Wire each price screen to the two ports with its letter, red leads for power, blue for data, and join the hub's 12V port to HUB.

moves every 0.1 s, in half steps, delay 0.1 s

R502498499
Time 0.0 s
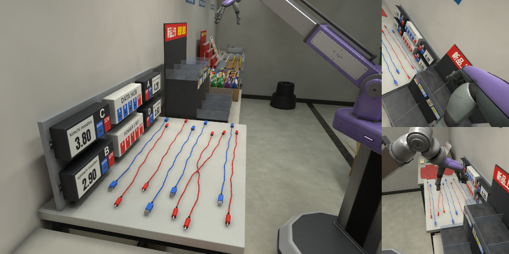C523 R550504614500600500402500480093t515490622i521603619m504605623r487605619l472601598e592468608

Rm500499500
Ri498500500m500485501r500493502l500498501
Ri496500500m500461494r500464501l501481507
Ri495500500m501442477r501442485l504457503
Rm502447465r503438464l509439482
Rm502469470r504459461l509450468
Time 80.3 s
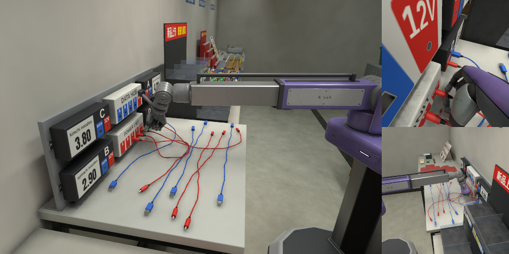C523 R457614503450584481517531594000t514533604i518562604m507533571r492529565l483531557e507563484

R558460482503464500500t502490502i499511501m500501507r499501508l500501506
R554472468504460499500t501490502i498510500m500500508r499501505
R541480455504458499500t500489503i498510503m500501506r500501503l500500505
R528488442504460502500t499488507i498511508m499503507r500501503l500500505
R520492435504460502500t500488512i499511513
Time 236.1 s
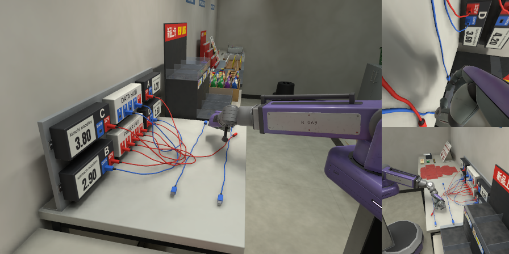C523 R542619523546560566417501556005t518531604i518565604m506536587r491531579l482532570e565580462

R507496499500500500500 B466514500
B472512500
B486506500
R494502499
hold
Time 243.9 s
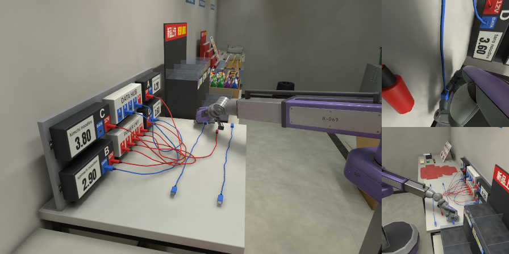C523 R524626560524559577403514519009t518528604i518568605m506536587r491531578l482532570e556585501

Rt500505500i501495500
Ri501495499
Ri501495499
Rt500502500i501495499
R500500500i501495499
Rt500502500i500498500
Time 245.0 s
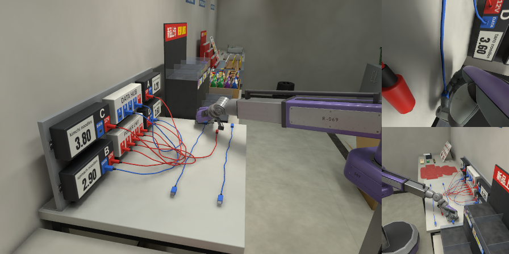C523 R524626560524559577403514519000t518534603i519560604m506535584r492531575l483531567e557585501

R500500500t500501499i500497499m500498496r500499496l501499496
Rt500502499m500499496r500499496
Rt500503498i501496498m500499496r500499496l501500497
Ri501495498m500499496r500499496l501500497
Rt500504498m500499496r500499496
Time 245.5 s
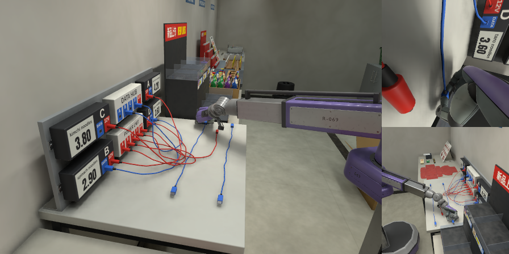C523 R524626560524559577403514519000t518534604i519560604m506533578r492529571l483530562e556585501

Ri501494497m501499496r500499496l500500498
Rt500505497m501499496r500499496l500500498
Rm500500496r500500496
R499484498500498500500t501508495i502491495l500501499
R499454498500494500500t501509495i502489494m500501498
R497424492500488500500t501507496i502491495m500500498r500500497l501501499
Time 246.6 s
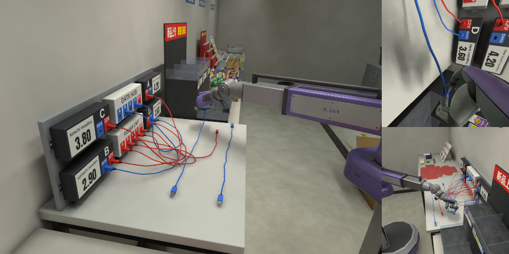C523 R521600555507560580401514498000t518535604i519560604m507532570r492528564l483531556e562561499

R470400452498460501500t501507495i502490494
R461412441498458501500t501509495i502489494
R454432432498460501500l500500501
R445448421497458502500i502489494
R439466416497460502500
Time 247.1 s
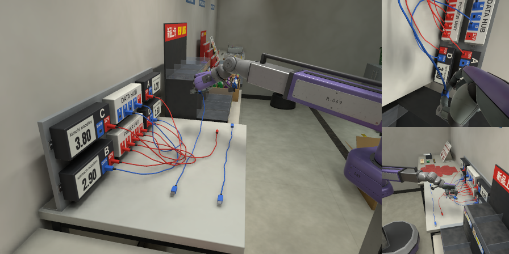C523 R510579541479561577407513465000t518535604i519560604m507532570r492529564l483531556e562544496

R435482411497462502500
R432494408498462501500
R434498407498462501500
R433498405497464502500
R432498408496464501500
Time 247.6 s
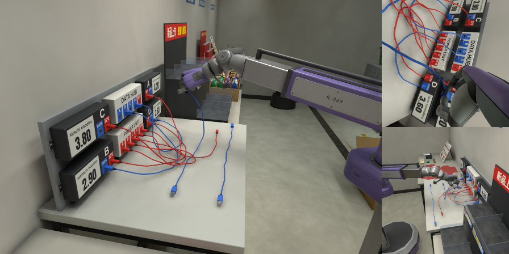C523 R493575518455561565424511436000t518535604i519559604m507532570r492529564l483531557e553542488

R432498408497464500500
R432498408497464500500
R434498407497464500500
R432500408496462501500
R427508418496462501500
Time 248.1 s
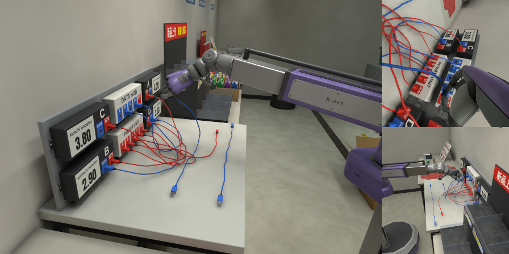C523 R477575497439562549444510418000t518535604i519559604m507532570r492529564l483531557e542541482

R421524433497462500500
R421536455497464500500
R430544479497470500500
R452536497497482500500
hold
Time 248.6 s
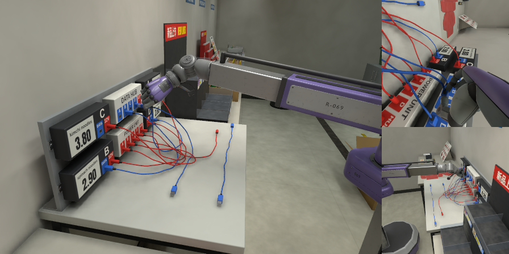C523 R456582481427563526473508404000t518535604i519559604m507532570r492529564l483531557e519548483

R497504500500498500500t500506496i501493496l501500500
Rt500503497i501496498r500500498
R502498499
hold
Ri501494497r500500499
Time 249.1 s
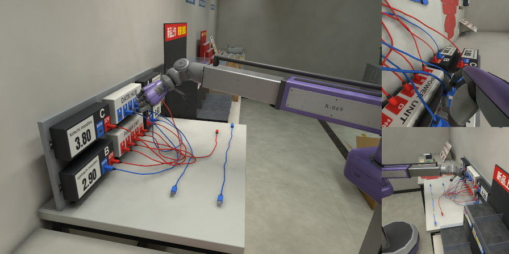C523 R455583481426563524475508403000t518535604i519561604m507532570r492529564l483531556e518549484

R503496500
hold
R502496499
hold
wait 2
R492498503502498499500
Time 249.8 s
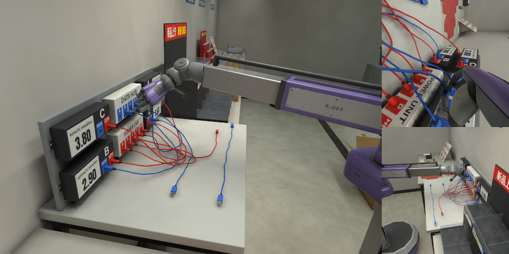C523 R455583481426563524475508403000t518535604i519561604m507532570r492529564l483531556e518548484

R485498507503498500500
R484498505503498500500
R488498502
R493498501
R493498501
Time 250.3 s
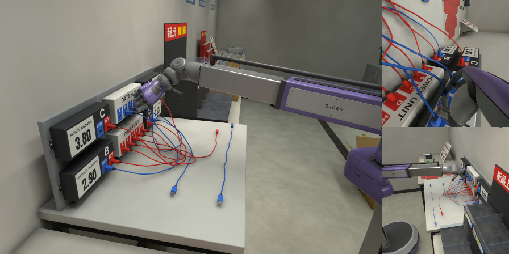C523 R451583482426563524476509403000t518535604i519561604m507532570r492529564l483531556e514548485

R490498500
R488498502i501493496
R491500502t499505498i501492496
Rt499506497i502491495
Rt499507496i502490495
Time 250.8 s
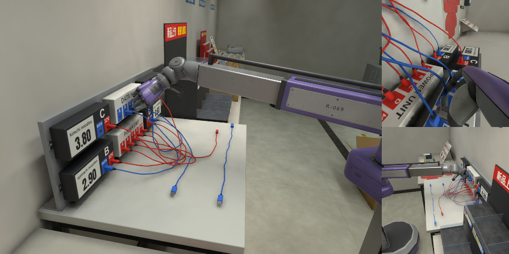C523 R451583482426563524476509403000t519535603i519560604m507532570r492529564l483531556e513548485

Rt499508495i502489494
Rt499509495
hold
hold
hold
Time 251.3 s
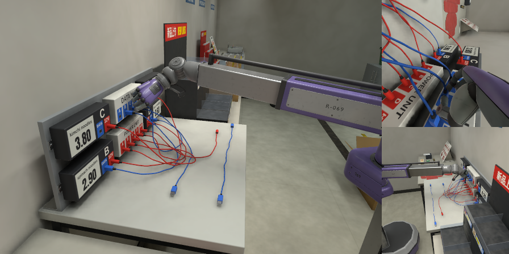C523 R450583483426563525476510403000t518535604i519560603m507532570r492529564l483531556e513548485

R491502502
R488502502
hold
hold
R487502503t500511494i503487493l501500501
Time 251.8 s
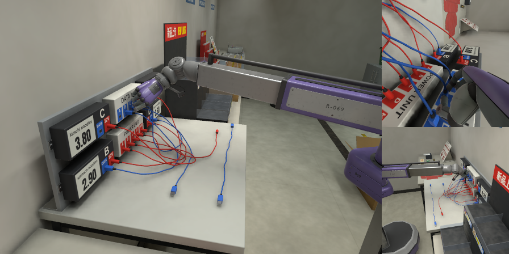C523 R450582483426563525476510403000t519535604i519560603m507532570r492529564l483531556e513548485

R484502502t500515490i503483489
R484504502t500516490i504483489
hold
hold
R497500500
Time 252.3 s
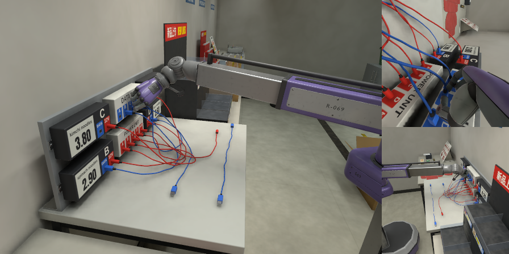C523 R450582483426563525476510403000t519535604i519559602m507532570r492529564l483531556e512548485

R504498499t500513493i502487493
R506498501t500505497i501496498r500500499
R504496499t501500499i500500499r500500499l500500499
R506496498t500499499i498501499r499500500l499500500
R506498498t500498499r499500500l500500501
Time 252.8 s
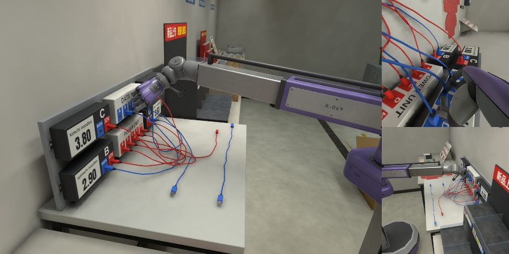C523 R450582483426563524476509403000t519534604i519561603m507532570r492529564l483531556e513547485

R506498498t500498500i499500500r500500501l500500501
R506498498t500497501i499502500r501500500l501500500
Rt500497500
R504496499t500498499r500500499
Rm500500503r499500503l500500502
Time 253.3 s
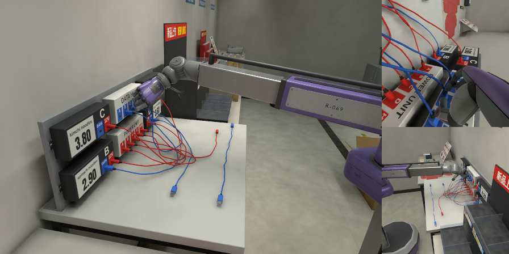C523 R451582483426563524476509403002t519530604i518563603m507532570r493529564l483531556e514547485

hold
hold
R509504498m500500502l500500502
R514508499t499502500i500500501m499504515r499503511l500501513
R514508499t499505501i500497501
hold
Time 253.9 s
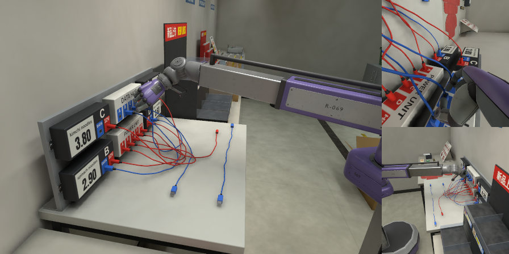C523 R453583482426563524476509403002t518531604i518564604m506533580r491530573l483531564e516548485

R504500499t500504500i501496500
Ri501495499m500501501
Rt500502500
Ri501495499
Rt500501498i500499499m500500499
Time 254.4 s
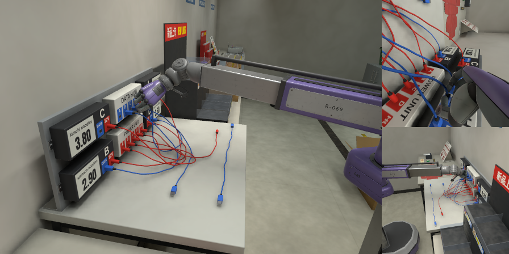C523 R453584482426563524476509403000t518535605i519559604m506536587r491532579l482532570e516549485

Rt500503497i500497498m500499497r501499496l500500498
Rt500506495i500495497m500498496l501499496
Rt501509494i502491495m500498496
R498498497t502513492i503487492m500498496r500499496l502500496
R493498498i503487491m500498496r500499496l501500496
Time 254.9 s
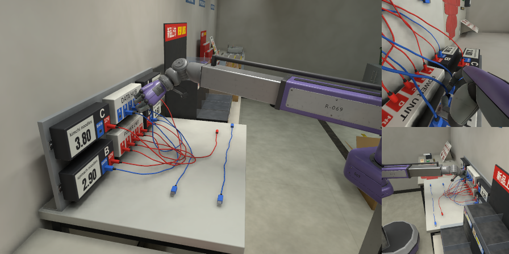C523 R453584482426563524476509403000t518535604i520559604m506534583r492531575l483531566e516549485

R492500499t500515491i502485490m501499496r500499496
R487500503m501499496r500499496l501499496
R482502504m500499496r500499496l501500496
R481504502i502486491m500499496r500499496
R481504502m500499496r500499496l500500498
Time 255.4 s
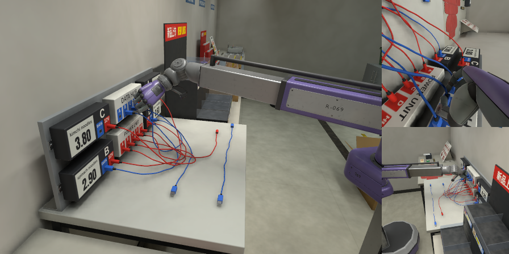C523 R452584482426563524476509403000t519535606i520557602m507532577r492529570l484531560e514549485

R481504502t500516489m500499496r500499496l500500498
hold
Rm500500497r500500496
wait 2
R484504502m500501498r500500497
R481504502
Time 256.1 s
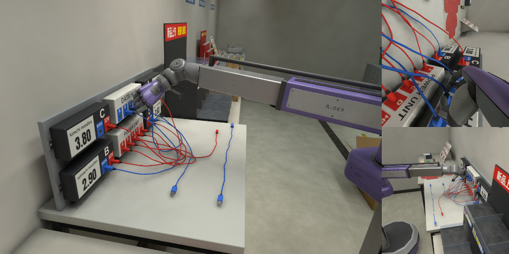C523 R451584482426563524476509403000t519535606i520557602m507532571r492529565l484531557e514549485

hold
hold
R493502501
R503500500t500516490
R507500499t499511492i501491495m500500504r499501502l500500502
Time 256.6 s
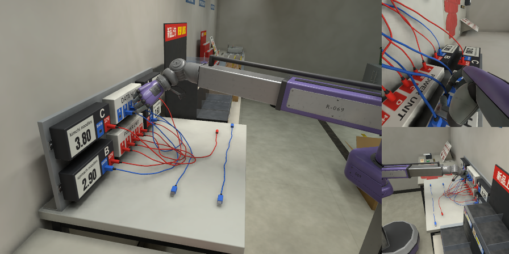C523 R451584482426562525476509403000t520535606i520557603m507533570r492528564l483531556e514549485

R507498499t498503496i499500499m500501511r499502506l500501509
R507498499t499496498i498507501m500502510r499501508l500500510
Rt498494499i497509502m499502512r500501505l499501511
R503496498t499493500i498508502m499503508r500500506
R504492499500502500500t499496501i499502501m500501503r500501503
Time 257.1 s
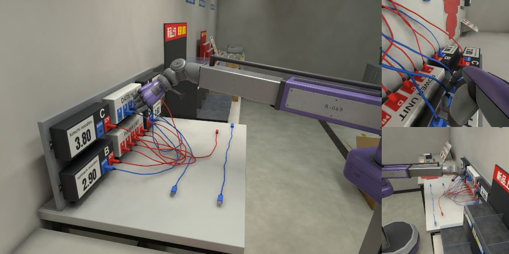C523 R452584482426563524476509403001t517533603i518564605m506534582r492530573l482531566e515549485

R514472499499506496500t500494501i500502500m500501502r499501503
R526452494497512490500t500494501i500501500m500501502r499501502l500501502
R538448487495520484500t501497500
R547460478491528479500t500501500r500500501
R545476467490530477500
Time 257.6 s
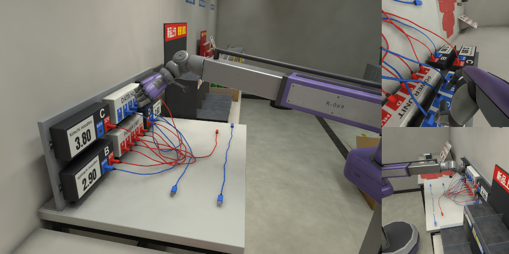C523 R458576481434569530467509406011t517526604i518567605m506536587r491531578l481532570e520538479

R539486456490530477500
R534496450489530476500
R531498445487530477500
R531500445485530478500
R529502444484530480500
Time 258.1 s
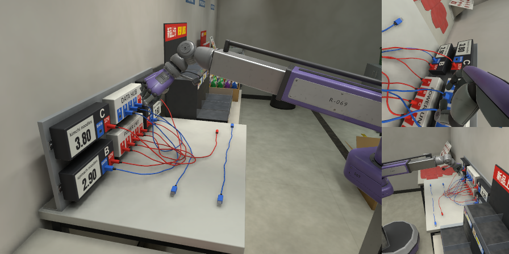C523 R468575470459584536445509417009t517528604i518567605m506536587r491531578l481532570e524533464

R531502445484530480500
R529502446482530481500
R527504450484530482500
R527510450482530484500
R527516453479530483500
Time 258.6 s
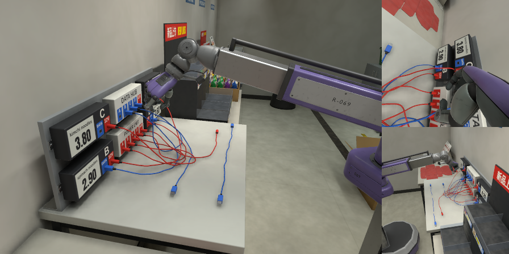C523 R476576456483593531426509433009t517528604i518567605m506536587r491531578l481532570e526531452

R525520457478530485500
R523524461479530486500
R523530461479530486500
R521534463477528487500
R520540467476530489500
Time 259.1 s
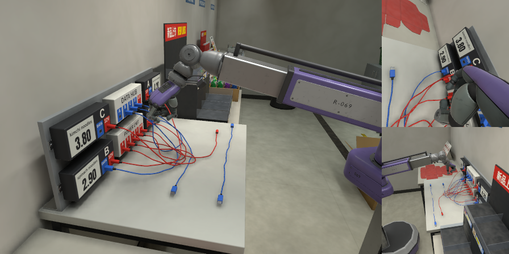C523 R482583445501599515412508453009t517528604i518567605m506536587r491531578l481532570e528536445

R518544471475530491500
R517548474475530491500
R517552474477530493500
R516554475475530494500
R516556475475530497500
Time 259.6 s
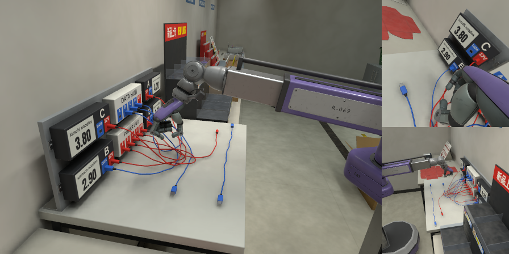C523 R486594437510599494404508474009t517528604i518567605m506536587r491531578l481532570e531545443

R516556475475530497500
R519554472475528497500
R519556469476528499500
R521556468476530501500
R521554465476530501500
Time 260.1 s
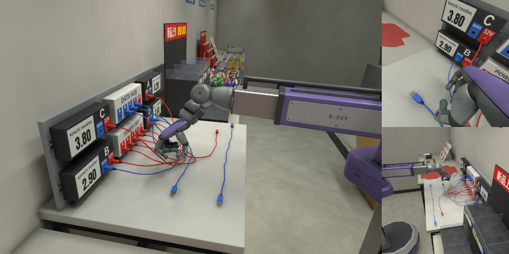C523 R490609429508595470400507498009t517528604i518567605m506536587r491531578l481532570e538560441

R519548469478526502500
R516538475484520502500
R510522487491510502500
R505506493496504501500
hold
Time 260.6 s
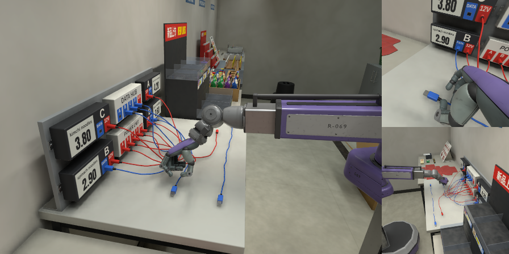C523 R494620422499589454402507517009t517528604i518567605m506536587r491531578l481532570e546572436

hold
hold
hold
R501500502
R500500503
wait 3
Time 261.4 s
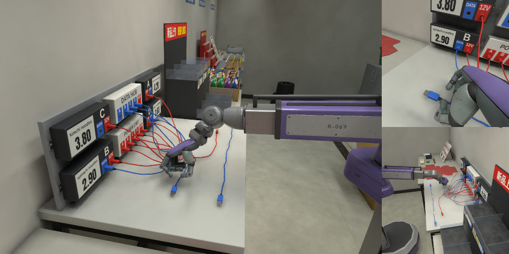C523 R494620422499589454402507517009t517528604i518567605m506536587r491531578l481532570e546572436

R499518486
R495534471501502502500
R494542469
R498538478
R500524490500502500500
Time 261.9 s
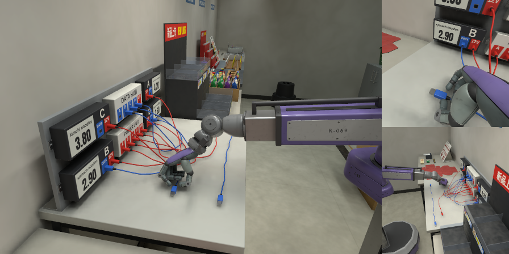C523 R493627417498589454402507518009t517528604i518567605m506536587r491531578l481532570e546579432

hold
hold
Rt500502500i499499501
Rt500505499i500496500
hold
Rt500504500i500496500
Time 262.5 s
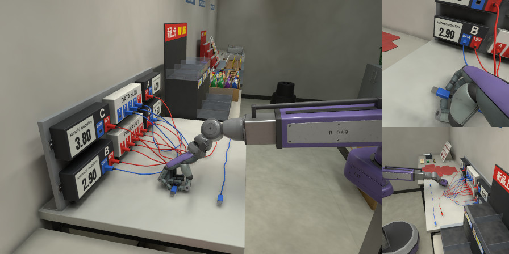C523 R492628416497589455402506518003t517532604i518563604m506536587r491531578l481532570e546580431

Ri500496500
Ri500496500
Rt500498499i500500501
Rt500501498i500498499m500500498r500500498l501500499
Rt501504498i501496498m500498496r500499496l502499496
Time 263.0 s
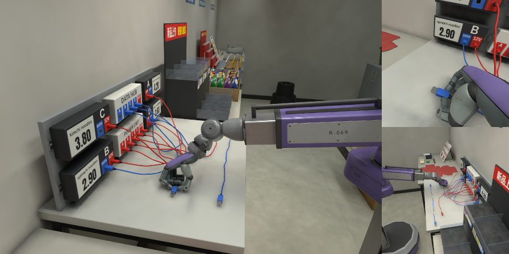C523 R493628416497589454402507518001t517532604i519560604m506536587r491531578l481532570e546579431

Rt501506497i501495497m500498496
Rt501504498m500498496r500499496l502500496
R500500500t500504499m500498496r500499496l502500496
Rt500502500i500497499m500498496r500499496
Rm500499496r500499496l501499496
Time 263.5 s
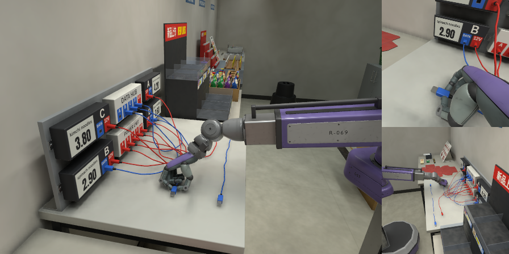C523 R493629416497589454402507518000t518534604i519560604m506533580r491530573l484531563e546580431

Rt500502499m500499496r500499496l500500498
Ri501496498r500499496l500500498
Rt500503498i501495498m500500497r500499496
Rt500504497i501494497m500500496r500500496l500500498
Rr500500496l501500498
Rt500505497i501493497m500500496r500500496l501500498
R503486500500502500500t500508496i502490495
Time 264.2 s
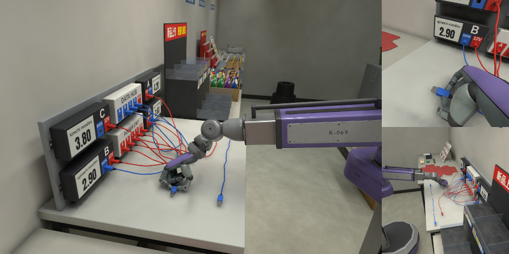C523 R492629416497589454402507518000t518535604i519560604m507533573r492529567l483531558e546580431

R502458499500508500500t500510495i502489494m500500497r500500497
R500432500500516500500t501506496i502492495
R498418501500524500500t501503497i501495497r500500497l500500499
R498416501500532500500t501504497
R496420501500536500500t500505497i501493496r500501498
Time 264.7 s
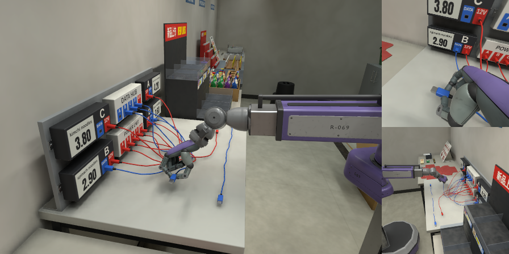C523 R492613416490589456406507534000t518535604i519560604m507533570r492528564l483531556e549567427

R494424499501538502500t500506496i502491495l501500501
R494428499501538502500t500507496i502490495
R496428501500540500500t500508495i502489494
R493428501500540500500t501510494i502489493
R488432502500538500500
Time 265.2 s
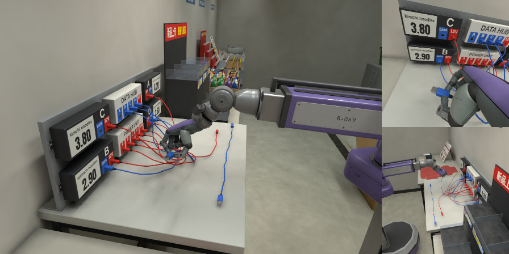C523 R490594417476589462423506563000t517535604i519560604m507533570r492529564l483531556e550552418

R484438502500538500500
R477444503500540500500
R471452505501540502500
R464460506501538502500
R458468508500538500500
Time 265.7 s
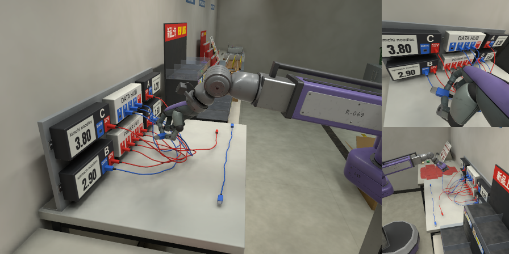C523 R483581418464589472449506586000t517535604i521559604m507533570r492529564l483531556e543541409

R451474509500540500500
R442482510502540499500
R437490511502538499500
R432494513500538500500
R432498513501538502500
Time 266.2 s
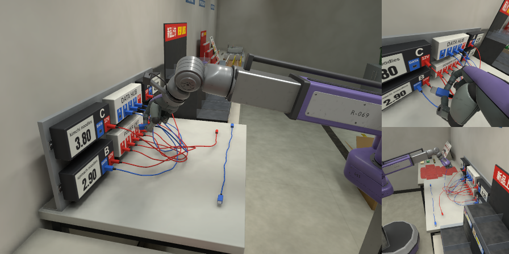C523 R468577421458590486480506598000t517535604i521560604m507533570r492529564l483531556e523537402

R430504512501540502500t502508495i500490494
R432514513500540500500t502510494i500489493
R433524512500538500500
R440530512502534499500i500489494
R452532510502528499500
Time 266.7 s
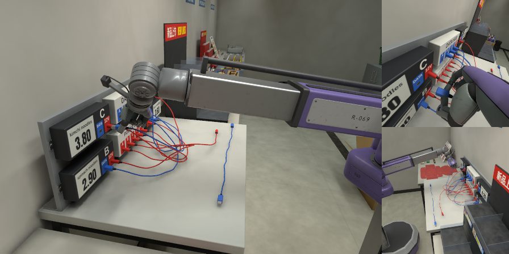C523 R450582425456590501514505599000t518535604i520560604m507533570r492529564l483531556e497540397

R468524508500520500500t501506496i500492496
R485512504t501503498i501495498m500500499
hold
hold
Ri501494497
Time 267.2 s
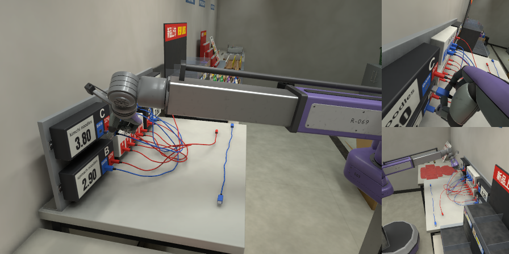C523 R446585426456590505523505597000t519535604i519560605m507532570r492529564l483531556e490543397

R500498500
R494496502498496497500
R487494506495490494500
R485496507
R489498506
R492498503
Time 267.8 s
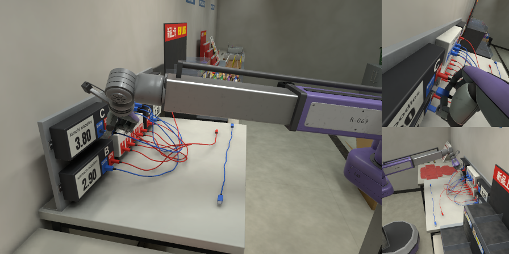C523 R443585426459591502519507598000t519535604i519560605m507532570r492529564l483531556e487542399

R492498503
R492498503
R491498505t500504497i501494496
R492498503t500505497i501492496
Rt501506496i502491495
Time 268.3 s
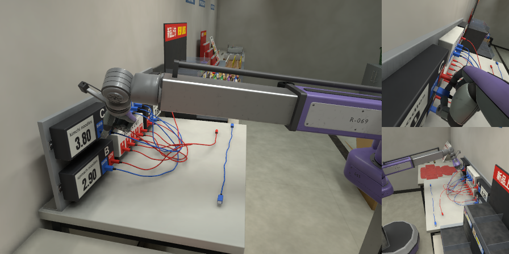C523 R441585427458591502519507598000t518535604i519560604m507532570r492529564l483531556e485542399

Rt501507496i502490495
Rt501509496i502490494
Rt501510495i502489493
R500498500t501505498i501494497
R503498500t501500500i500500501r500500499l499500500
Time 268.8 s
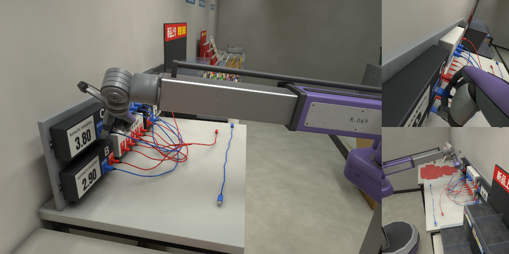C523 R441585427458591502519507598000t517535604i519560604m507532570r492529564l483531556e485542399

R504498499t500499500i500501501r500500499l499500500
R506498501i500501500r499500500l501500500
R506498501t500498499i500501499r500500501l501500500
R506496501t500498500
R506496501t500496499i500503500
